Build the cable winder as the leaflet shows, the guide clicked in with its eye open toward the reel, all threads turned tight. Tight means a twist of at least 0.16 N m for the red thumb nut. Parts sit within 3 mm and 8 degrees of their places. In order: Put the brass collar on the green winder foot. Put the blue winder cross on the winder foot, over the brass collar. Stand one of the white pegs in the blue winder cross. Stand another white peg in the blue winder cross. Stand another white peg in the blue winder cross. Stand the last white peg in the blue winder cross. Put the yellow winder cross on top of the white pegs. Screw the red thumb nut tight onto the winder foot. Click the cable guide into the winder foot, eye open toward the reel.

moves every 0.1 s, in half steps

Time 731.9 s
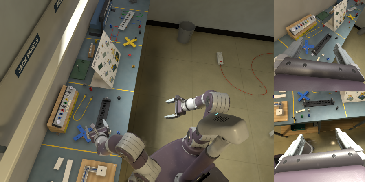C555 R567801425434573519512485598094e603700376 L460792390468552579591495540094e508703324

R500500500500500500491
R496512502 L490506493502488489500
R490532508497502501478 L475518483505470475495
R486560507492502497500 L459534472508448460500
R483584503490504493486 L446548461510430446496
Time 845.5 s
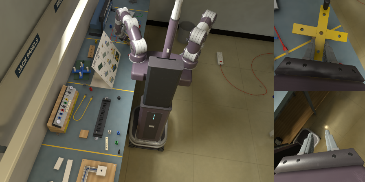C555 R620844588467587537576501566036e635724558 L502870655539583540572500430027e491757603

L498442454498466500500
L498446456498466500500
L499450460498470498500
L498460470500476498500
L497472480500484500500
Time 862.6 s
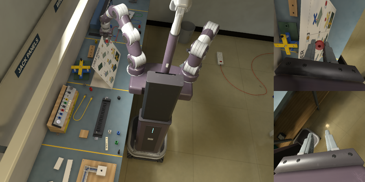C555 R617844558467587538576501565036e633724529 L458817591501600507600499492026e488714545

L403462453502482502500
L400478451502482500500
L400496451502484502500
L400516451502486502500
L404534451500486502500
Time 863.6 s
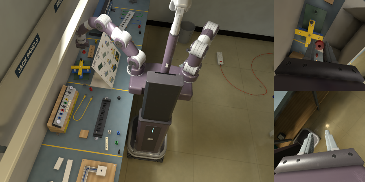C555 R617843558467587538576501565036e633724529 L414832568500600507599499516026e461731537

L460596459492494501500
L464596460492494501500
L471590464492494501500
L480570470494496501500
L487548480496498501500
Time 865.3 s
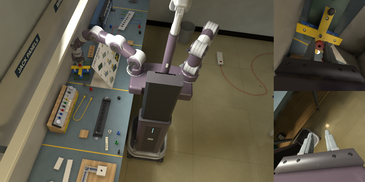C555 R617843558467587538576500565036e633724529 L404858558500600500598500521026e449752537

L497516523
L499518520
L499516510500500502500
L500514502
L502514498
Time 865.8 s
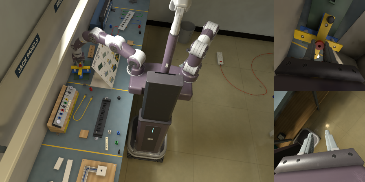C555 R617844558467587538576500565036e633724529 L404863562500600500598500521026e449757539

hold
hold
hold
L502500498500542500500
L502500498500584500500
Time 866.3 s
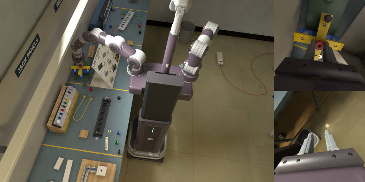C555 R617844558467587538576500565036e633724529 L404864562500600500600500502026e449758539

L502500498498604500500
L502500498498606500500
L502500498500608500500
L502500498500608500500
L502500498498608500500
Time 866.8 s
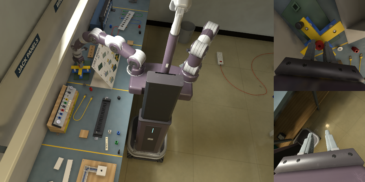C555 R617844558467587538576500565036e632724528 L403864562500600500560500420026e449758539

L502500498498608500500
L502500498498606500500
L504500497498606500500
L504500497498608500500
L504500497498608500500
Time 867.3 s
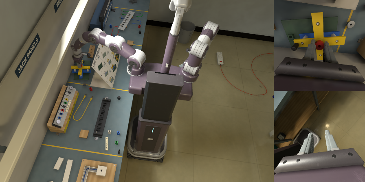C555 R617843558467587538576500565036e633724529 L403864562500600500470500405026e449758539

L504502497498608502500
L503502495498606502500
L501502496498606500500
L501502496498606500500
L501502496498608502500
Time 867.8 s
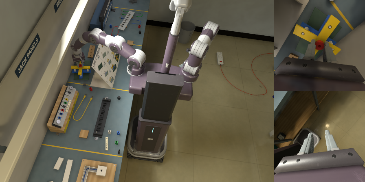C555 R617844558467587538576501565036e633724529 L404864562500600501405501469026e449759539

L501502496498608502500
L501502496498608502500
L501502496498606502500
L501502496498606502500
L501502496498600502511
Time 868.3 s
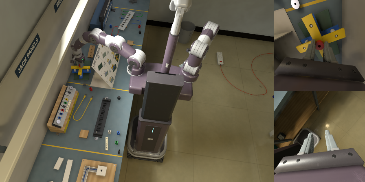C555 R617844558467587538576501565036e632724528 L404864562500600500419500559026e449759539

L501502496498566502500
hold
hold
L502496500500492500500
L502496500500456500500
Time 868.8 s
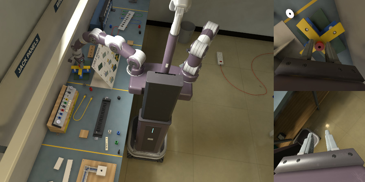C555 R617843558467587538576500565036e633724529 L404864561500600500429500570037e449759539

L502496500502414500500
L502498498502390500500
L502498498500386500500
L502498498500386500500
L502498500500386500500
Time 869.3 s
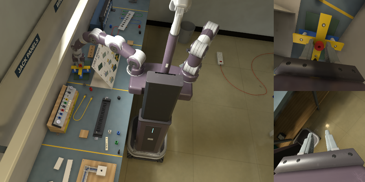C555 R617843558467587538576500565036e633724528 L404864561500600500400500491037e449759539

L502498498502386500500
L502498500502386500500
L502496498502386500500
L502496500500386500500
L502498498500386500500
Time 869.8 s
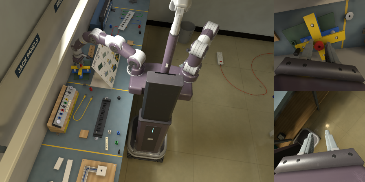C555 R617843558467587538576500565036e633724529 L404864562500600500465500406037e449759539

L502498500500386500500
L502498498502386500500
L502498500502386502500
L502498498500386502500
L502496498500386500500
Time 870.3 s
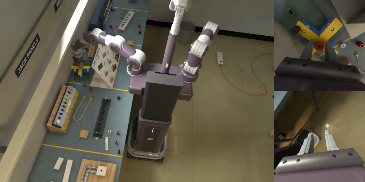C555 R617843558467587538576500565036e633724529 L404864561500600499562500422037e449759539

L502496498502386500500
L502498500502386500500
L502498500502388500500
L502498500500386500500
L502498498500386500500
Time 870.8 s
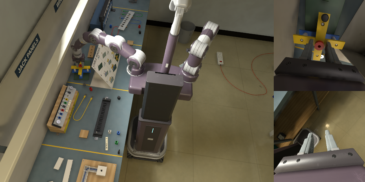C555 R617843558467587538576500565036e633724529 L404864562500600499599500512037e449759539

L502498498500394502500
L502498498500432502500
hold
L500496500502496500500
L500496500502500500474
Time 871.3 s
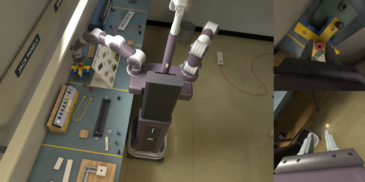C555 R617843558467587538576500565036e633724529 L404864562500600500586500550037e449759539

L502498498500500500500
hold
hold
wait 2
L502498498500546500500
L502498498498592500500
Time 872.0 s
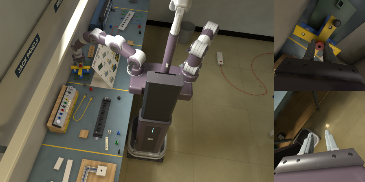C555 R617844558467587538576500565036e633724529 L404864562500600500595500531027e449759539

L502498498498612500500
L502498498498614500500
L502498498500614500500
L502498498498614500500
L502498498498614502500
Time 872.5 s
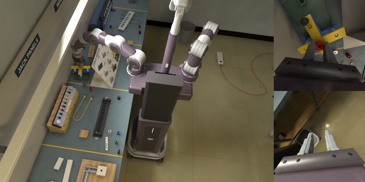C555 R617843558467587538576500565036e633724529 L404864562500600500576500435027e449759539

L502498498498614500500
L502498498500614500500
L502498498500614500500
L502498498498614500500
L502498498498614502500
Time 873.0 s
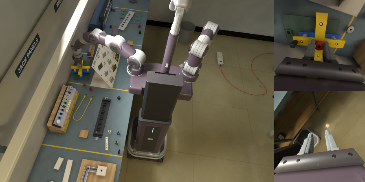C555 R617844558467587538576500565036e633724529 L404864562500600500485500401027e449759539

L502498498500614502500
L502498498498614500500
L502498498498614500500
L502498498498614500500
L502500498498614502500
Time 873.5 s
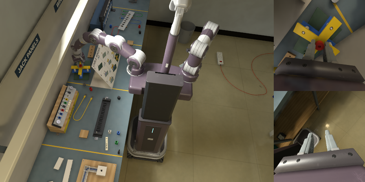C555 R617843558467587538576500565036e633724529 L404864562500600500408500462027e449759539

L501500496498614502500
L501500496498614502500
L501500496498614502500
L502500498498614502500
L502500498498608502510
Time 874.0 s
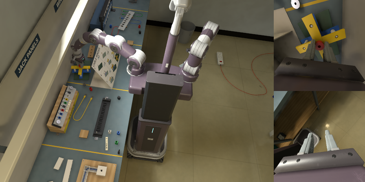C555 R617844558467587538576500565036e633724529 L404864562501600500419500558027e449760539

L502498498498568502500
L502498498500528502500
hold
L502498498500492500500
L500498498500454500500
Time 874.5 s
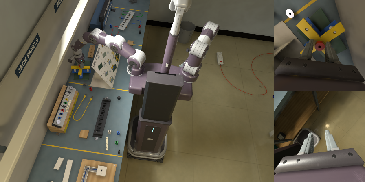C555 R617843558467587538576500565036e633724529 L404865561500600500429500571037e449759539

L500498500500412500500
L502498500500390500500
L502496500500388500500
L502496498502386502500
L502498498502386502500
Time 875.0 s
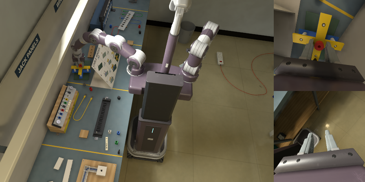C555 R617843558467587538576500565036e633724529 L404864562500600500402500481037e449759539

L502498498502386500500
L502498498500386500500
L502498498500386500500
L502498500502386500500
L502498500502386500500
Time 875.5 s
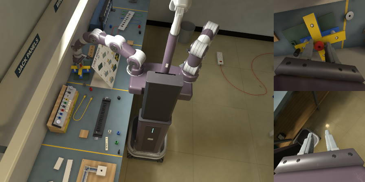C555 R617843558467587538576500565036e633724529 L404865562500600500465500406037e449760539

L502496498502386500500
L502498498502386500500
L502498498502386500500
L502498500500386500500
L502496500500386500500
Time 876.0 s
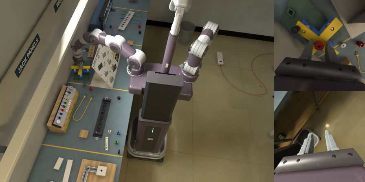C555 R617843558467587538576500565036e633724529 L404865561500600500553500415037e449760539

L502498500502386500500
L502498498502386500500
L502498498500386500500
L502498498500386500500
L502498500500386502500
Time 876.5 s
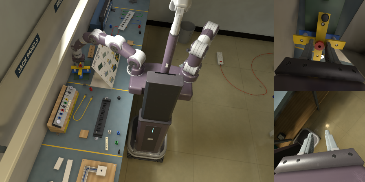C555 R617843558467587538576500565036e633724529 L404865561500600500599500512037e449760539

L502496500502394502500
L502496500502432500500
L502498498500472500500
hold
L502498498500500500475
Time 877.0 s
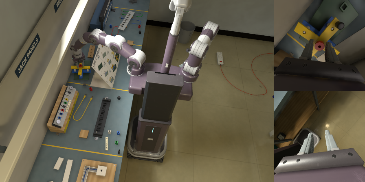C555 R617843558467587538576500565036e633724529 L404865562500600500586500551034e449760539

hold
hold
hold
hold
hold
L502498498500546500500
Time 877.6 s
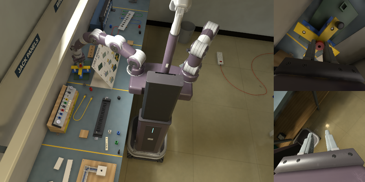C555 R617843558467587538576500565036e632724528 L404865562500600500586500551025e449760539

L502498498500592502500
L502498500500614502500
L502498500498614500500
L502498498498614500500
L502498498500614500500
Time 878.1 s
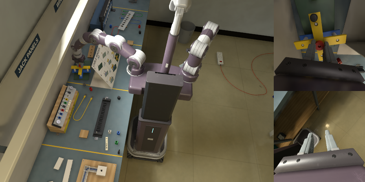C555 R617843558467587538576500565036e633724529 L404865561500600500596500471025e449760539

L502498498500614500500
L502498498498614500500
L504498497498614500500
L504498497500614500500
L504498497498614500500
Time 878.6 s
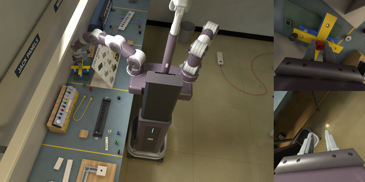C555 R617843558467587538576500565036e633724529 L403865562500600500515500401025e449760539

L504498497498616500500
L504498497498616500500
L504498497498614502500
L503498495498614502500
L503498495498614500500
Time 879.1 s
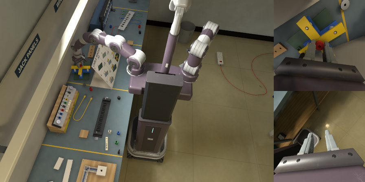C555 R617844558467587538576500565036e633724529 L403865562500600500423500436025e449760539

L503498495498614500500
L503498495498614502500
L501498496498614502500
L501498496498614502500
L501498496498614502500
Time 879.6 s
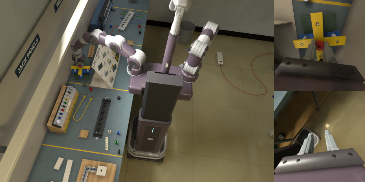C555 R617844558467587538576501565036e633724529 L404865562501600500405501532025e449760539

L501498496498608502512
L501498496500568502500
L501498496500528502500
hold
L500496500500492500500
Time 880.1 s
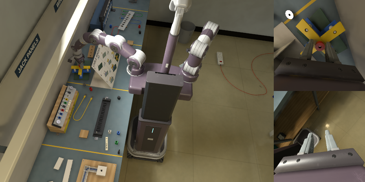C555 R617843558467587538576500565036e633724529 L404865561500600500434500575037e450760539

L500496500500454500500
L500498500500412500500
L502498498500390500500
L502498498502386500500
L502498498502386500500
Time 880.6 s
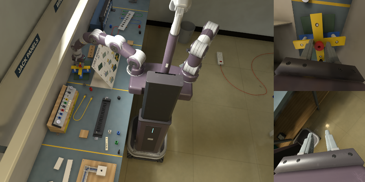C555 R617843558467587538576500565036e633724529 L403865561500600500401500512037e449760539

L502498500500386500500
L502498500500386500500
L502498500500386500500
L502498498502386500500
L502496498502386500500
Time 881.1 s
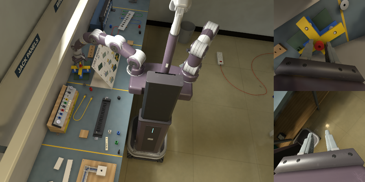C555 R617843558467587538576500565036e633724529 L403865562500600500438500422037e449760539

L504496497502384500500
L502498498500386500500
L502498500500386500500
L502498500500386500500
L502498498502386500500
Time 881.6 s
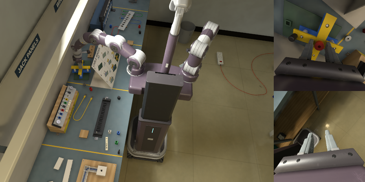C555 R617843558467587538576500565036e633724529 L404865562500600499534499406037e450760539

L502498498502386502500
L502496498500386502500
L502496500500386500500
L502498500502386500500
L502498498502386500500
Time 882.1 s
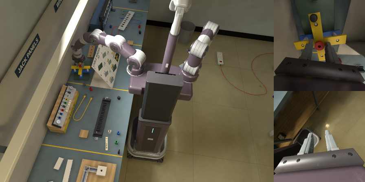C555 R617843558467587538576500565036e633724529 L404865562500600500598500481037e450760539

L502498498502386500500
L502498500500394500500
L502498500500432500500
L502498498500474502500
hold
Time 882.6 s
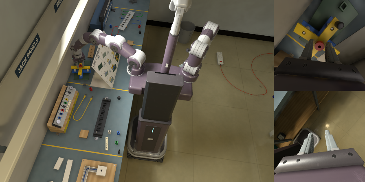C555 R617843558467587538576500565036e633724529 L404865562500600500587500549037e450760539

L502498498500500500474
L502496500
hold
hold
hold
hold
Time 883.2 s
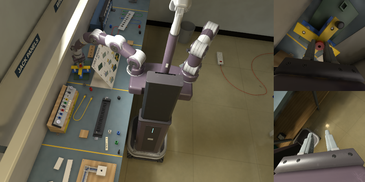C555 R617843558467587538576500565036e633724529 L404865561500600500587500550027e450760539

L500496500500546500500
L500496500500590500500
L500498500500612500500
L502498500500614500500
L502498500498616500500
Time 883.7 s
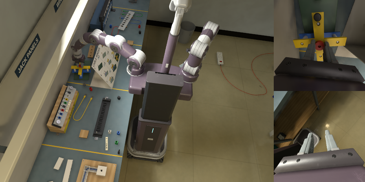C555 R617843558467587538576500565036e633724529 L404865561500600500596500471027e450760539

L502498500498614500500
L502498500498614500500
L504498499498614500500
L504498497498614500500
L504498497498614500500
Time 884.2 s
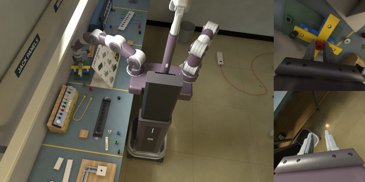C555 R617843558467587538576500565036e633724529 L403865562500600500525500403027e450760539

L504498497498614500500
L504498497498614500500
L504498497498614500500
L504498497498614500500
L503498495498614500500
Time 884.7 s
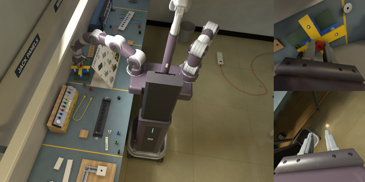C555 R617843558467587538576500565036e633724529 L403865562500600501430501428027e449760539

L503498495496614503500
L503498495496614503500
L503498495498614502500
L503498495498614502500
L501498496498614502500
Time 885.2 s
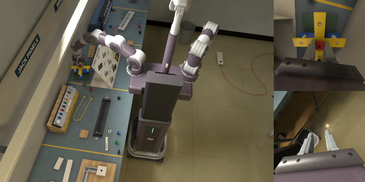C555 R617844558467587538576500565036e633724529 L404865562501600500402500522027e450761539

L501498496498614502500
L501498496498606502510
L501498496498568502500
L499498496500526502500
hold
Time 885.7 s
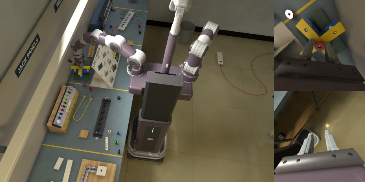C555 R617843558467587538576500565036e633724529 L404865561500600500433500574037e450761539

L502496498500492500500
L502496500500454500500
L502498500500414500500
L502498498500392500500
L502498498500386500500
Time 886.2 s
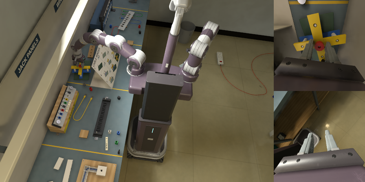C555 R617843558467587538576500565036e633724529 L404865561500600499402500522037e450761539

L502498498502384502500
L502498500502386502500
L502496500502386500500
L502496500500386500500
L502498498500386500500
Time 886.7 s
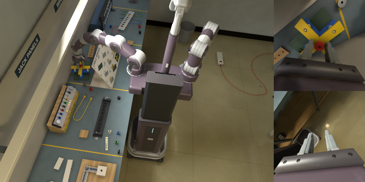C555 R617843558467587538576500565036e633724529 L404865562500600499431499428037e450760539

L502498498502386500500
L502498498502386500500
L502498498502386500500
L502498500502386500500
L502496500502386500500
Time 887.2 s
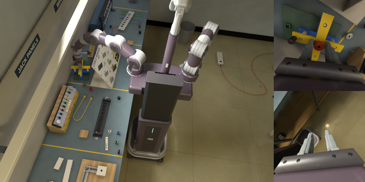C555 R617843558467587538576500565036e633724529 L404865561500600500525500403037e450761539

L502496500500386500500
L502498498500386500500
L502498498502386500500
L502498498502386500500
L502498500500386500500
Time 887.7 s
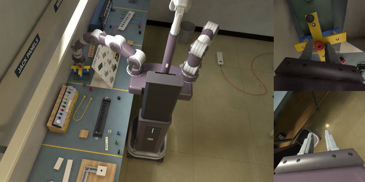C555 R617843558467587538576500565036e633724529 L404865561500600500596500471037e450761539

L502498500500386500500
L502498500500386502500
L502496498502394502500
L502496498502432500500
L500496498500474500500
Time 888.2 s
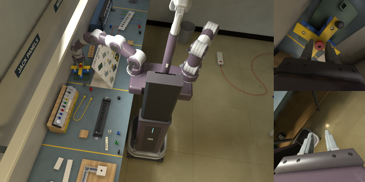C555 R617843558467587538576500565036e633724529 L404865561500600500587500548037e450760539

hold
L502498500500500500475
hold
hold
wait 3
L502498498500546500500
